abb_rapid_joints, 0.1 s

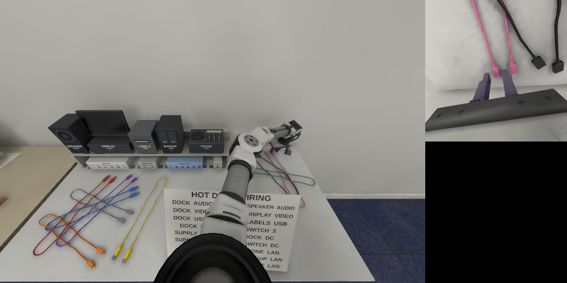R joints 12 87 106 46 -85 -71 -73, 854 -381 34, 24 4 -97, -20 98 -1, 26. Torso joints 678. Base. Head 0 43. Camera 253 0 675, 73 0 -68, 0 -100 0
MoveAbsJ [12.5,86.9,105.9,46.1,-85.1,-71.2,-73.4], vmax, fine, tool0;
g_MoveTo 25.8;
Set_torso [677.8];
Set_base [0.0,0.0,0.0];
Set_head [-0.1,43.0];

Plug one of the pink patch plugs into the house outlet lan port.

MoveAbsJ [13.1,85.7,106.0,44.9,-84.3,-70.5,-74.2], vmax, fine, tool0;
